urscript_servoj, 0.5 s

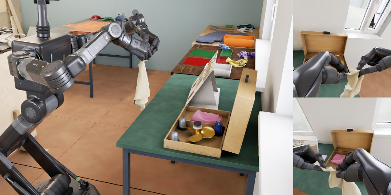R joints 95 34 -64 100 75 -66 84, 529 -2 1189, 0 70 -71, 100 -1 -1, 0, tips 15 36 127, 25 50 126, 6 52 127, -10 43 56, -22 41 51. L joints 101 48 -73 103 87 -55 77, 527 70 1189, 0 -73 -68, -100 0 0, 0, tips 14 -43 125, 24 -50 126, 8 -50 126, -10 -43 56, -22 -42 51. Torso joints 283. Base. Camera 930 -1431 1556, -24 90 -36, 96 27 2
servoj([1.6637, 0.5997, -1.1212, 1.7537, 1.3038, -1.1461, 1.4669]) # right
rq_move(255) # right
set_thumb([0.015, 0.036, 0.127]) # right
set_index([0.025, 0.050, 0.126]) # right
set_middle([0.006, 0.052, 0.127]) # right
set_ring([-0.010, 0.043, 0.056]) # right
set_little([-0.022, 0.041, 0.051]) # right
servoj([1.7646, 0.8291, -1.2804, 1.7976, 1.5137, -0.9640, 1.3393]) # left
rq_move(255) # left
set_thumb([0.014, -0.043, 0.125]) # left
set_index([0.024, -0.050, 0.126]) # left
set_middle([0.008, -0.050, 0.126]) # left
set_ring([-0.010, -0.043, 0.056]) # left
set_little([-0.022, -0.042, 0.051]) # left
set_torso([0.283])
set_base([0.000, 0.000, 0.0000])

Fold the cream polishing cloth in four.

servoj([1.6551, 0.6317, -1.1073, 1.7621, 1.3245, -1.1469, 1.4399]) # right
set_thumb([0.015, 0.048, 0.123]) # right
set_index([0.024, 0.046, 0.125]) # right
set_middle([0.006, 0.047, 0.124]) # right
set_ring([-0.010, 0.041, 0.060]) # right
set_little([-0.021, 0.040, 0.055]) # right
servoj([1.7643, 0.8292, -1.2801, 1.7973, 1.5144, -0.9639, 1.3380]) # left
set_thumb([0.017, -0.063, 0.117]) # left
set_index([0.021, -0.039, 0.121]) # left
set_middle([0.005, -0.040, 0.120]) # left
set_little([-0.021, -0.041, 0.051]) # left
set_base([0.000, 0.000, 0.0001])
